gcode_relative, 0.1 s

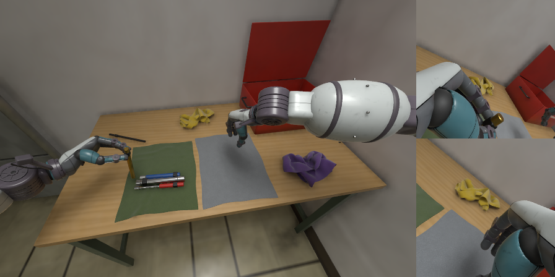R 637 -225 957, 1 0 -100, 99 12 1, 44, tips 21 26 153, 30 91 154, 6 90 154. L 619 195 987, -10 -94 -32, -99 11 0, 9, tips 22 -41 153, 29 -72 155, 6 -71 154. Base. Head -12 45. Camera 207 -17 1420, 69 -15 -71, -21 -98 0

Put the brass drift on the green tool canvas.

T1 G91 G1 X0.0 Y0.0 Z0.0 A0.0 B0.0 C0.0 S44.2
T2 G91 G1 X-0.2 Y-1.0 Z-4.6 A0.0 B0.0 C0.0 S0.0
